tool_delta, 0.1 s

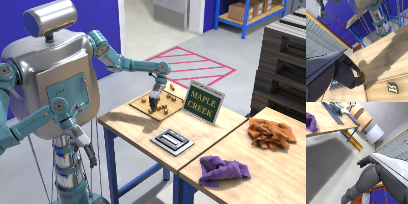R -277 995 1146, 0 100 0, 71 0 -71, 96, tips 15 -12 123, 21 106 124, 4 106 125. L -4 1182 1768, 0 100 1, 40 0 92, 9, tips 15 -30 124, 15 -63 125, 7 -44 65. Base. Camera 1274, -1 54 84, 100 1 0

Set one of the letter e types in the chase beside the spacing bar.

R500500500 L458463500500500513491t501489497i502510497m500500498 B500500500
